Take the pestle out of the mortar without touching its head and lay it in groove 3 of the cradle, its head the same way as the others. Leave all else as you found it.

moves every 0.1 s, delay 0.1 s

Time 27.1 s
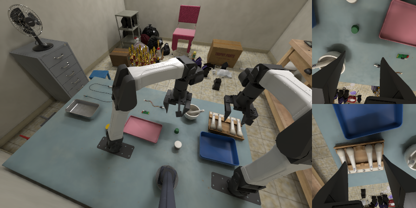C551 R594624325499600501404499529075 L524623337501600499405501531075

hold
R495500504501502498500 L496500501
R488499510503505494500 L489500503
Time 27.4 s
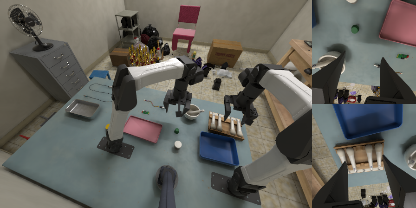C551 R593624325499600501404499528075 L524624337501600499405501531075

R478499517506510491500 L477499506
R470499524509515488500 L465498511
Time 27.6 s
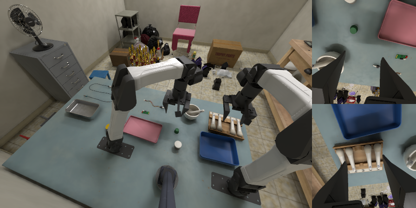C551 R590623326502600502404501529075 L521624337500600499405500530075

R466499528512520486500 L453498516
R465499530514524487494 L446499519
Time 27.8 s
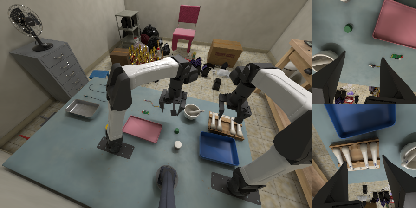C551 R584623329508600506406505534075 L515623339500600499404500528075

R466500530516527488500 L443499520
R469500530518528489494 L444499520
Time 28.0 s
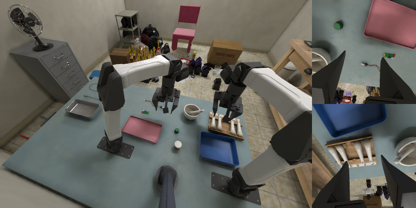C551 R578623333514598511410508542069 L506623342500600499404500527075

R471501530519528491500 L451499517
R474502529520528492495 L461500513
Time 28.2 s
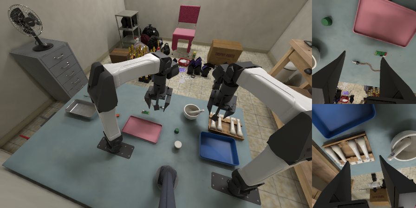C551 R573623336520597516415509552063 L497623345500600499404500526075

R476502528520528494500 L474500508
R479503527520528495494
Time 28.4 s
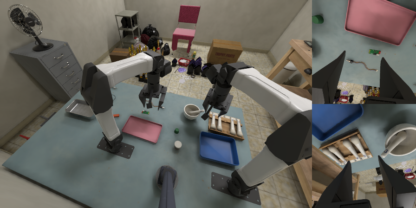C551 R569624339525594522421507561058 L492623347500600499404500528075

R481504525520528496500
R484505523520528496495
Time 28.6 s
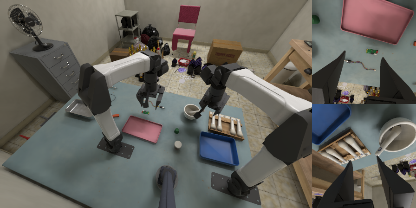C551 R565624342529592526429503570052 L490623347500600499404500529075

R486506521520527497500 L501500501
R489506520520527497495
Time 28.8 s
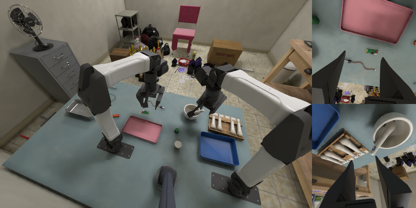C551 R563625344534589530437498577047 L490623347500600499405500530075

R491507519521527498500
R493507519521527498500
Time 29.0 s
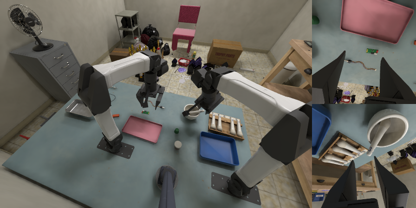C551 R561626346538587533445493583042 L490623347500600499405500530075

R496507518522526499500
R498507517522526499500
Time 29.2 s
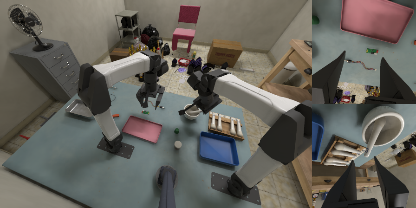C551 R559628347543583535455486588042 L490623347500600499405500530075

R500506515521523499500
R502505513519520499497
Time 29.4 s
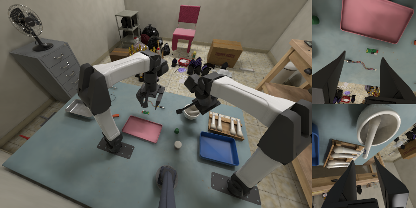C551 R559629348547580537464479591042 L490623347500600499405500530075

R503503511515516499497
hold
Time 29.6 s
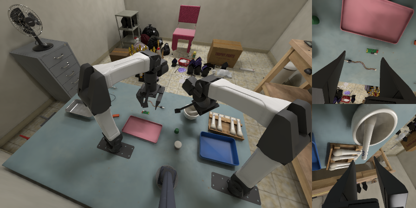C551 R559630349550577539471473592039 L490623347500600499405500530075

hold
hold
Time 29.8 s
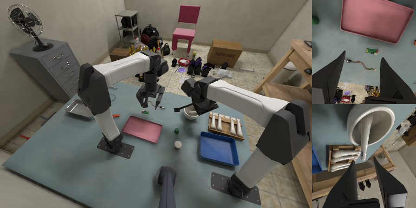C551 R559630350552576540474470592039 L490623347500600499405500530075

hold
hold
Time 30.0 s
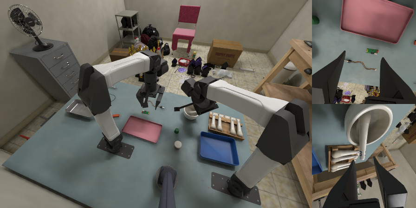C551 R559630350552575540475469592039 L490623347500600499405500530075

R501501503
R504504505
R506508507502500499500
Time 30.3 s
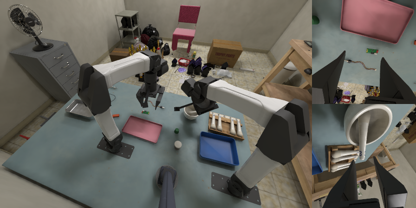C551 R559630351552575540476469592039 L490623347500600499405500530075

R508514510
R509517512503500500500
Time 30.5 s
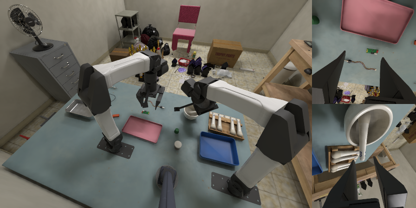C551 R561632351553575539476469592039 L490623347500600499405500530075

R509517514
R509514516503499501489
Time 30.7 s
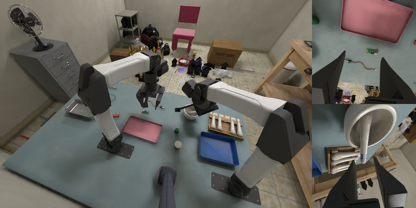C551 R562634352553575539477469592039 L490623347500600499405500530075

R509509518
R509504519502498502487
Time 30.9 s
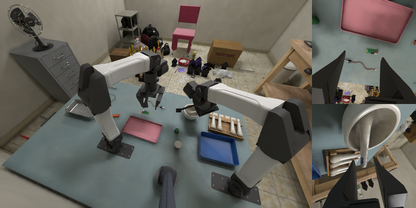C551 R564637353553575539478468592028 L490623347500600499405500530075

R506502518
R503501516
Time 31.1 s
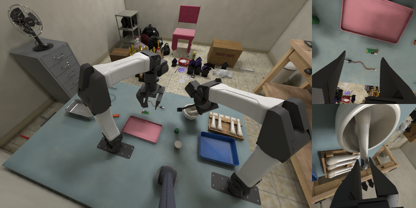C551 R566637356553575540478467592022 L490623347500600499405500530075

R500500512
R498500508
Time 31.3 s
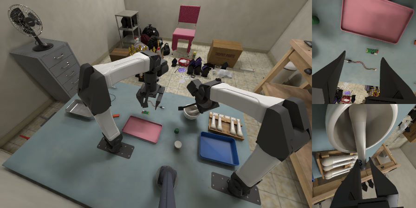C551 R567637358553575540478466591022 L490623347500600499405500530075

hold
hold
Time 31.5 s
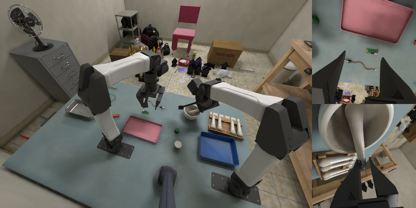C551 R567637359553575541477466591022 L490623347500600499405500530075

R498501501500499501478
R499500500
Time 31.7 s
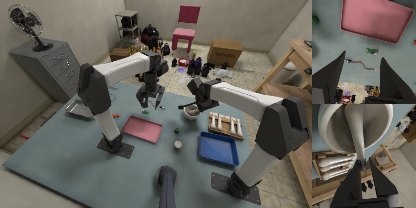C551 R567637359552575541477466591021 L490623347500600499405500530075

R499493500500500503500
R500484499500500506500
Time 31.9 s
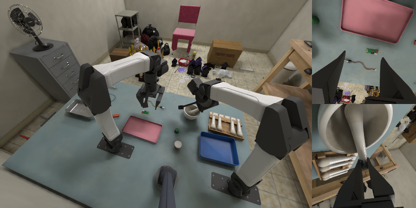C551 R567637359552575541477466591014 L490623347500600499405500530075

R500473499500500511500
R501466498500499516500
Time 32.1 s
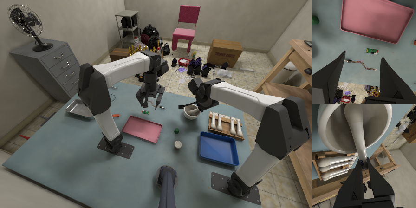C551 R568635359551576541478465591014 L490623347500600499405500530075

R500469496499499517500
R498475493498498515500
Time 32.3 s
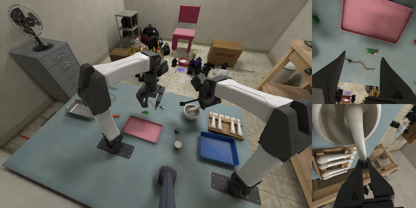C551 R569629360546578542482461590014 L490623347500600499405500530075

R496485493498497511500
hold
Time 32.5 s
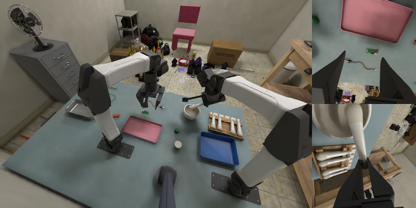C551 R569625360540581543485460590014 L490623347500600499405500530075

hold
hold
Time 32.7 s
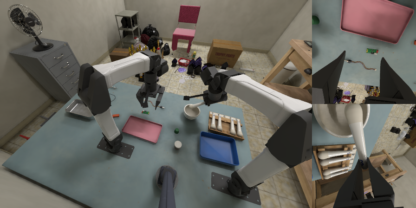C551 R569624359537583542485460591014 L490623347500600499405500530075

R504499497496496500500
R511498497493492498500
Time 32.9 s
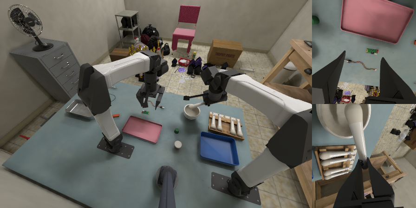C551 R568624359536583542485461591014 L490623347500600499405500530075

R520497495489487497500
R525498493485482496500
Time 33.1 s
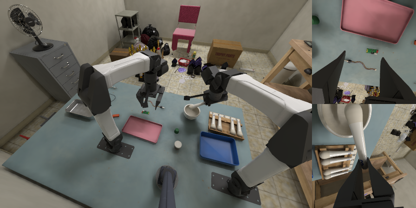C551 R570623359536584541483462591014 L490623347500600499405500530075

R529501489482478497500
R531503487480476497500
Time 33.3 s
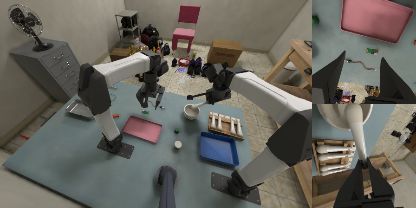C551 R575623359535585539477468592014 L490623347500600499405500530075

R532506485478474499500
R532509484478473500500
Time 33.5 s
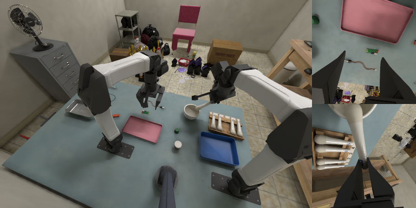C551 R581623358534588535469476592014 L490623347500600499405500530075

R530512484477473501500
R529514483478472503500
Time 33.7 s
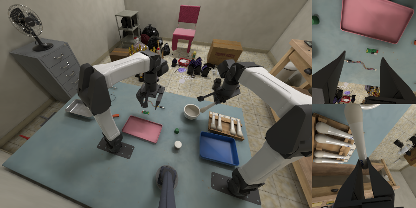C551 R586624357531590529460484590014 L490623347500600499405500530075

R527516484478472504500
R526517484479472506500
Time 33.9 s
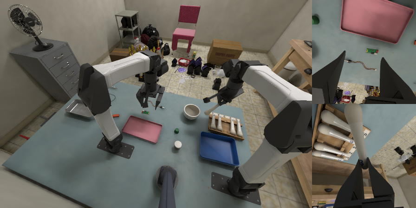C551 R591626356528593524451493587014 L490623347500600499405500530075

R524518485480472507500
R522519485481472509500
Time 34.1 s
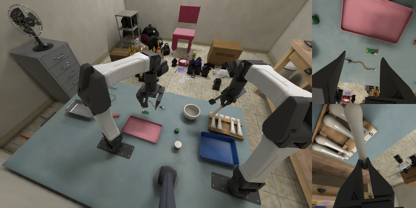C551 R596629355524596517442500581014 L490623347500600499405500530075

R520520486482472510500
R518522486482472511500
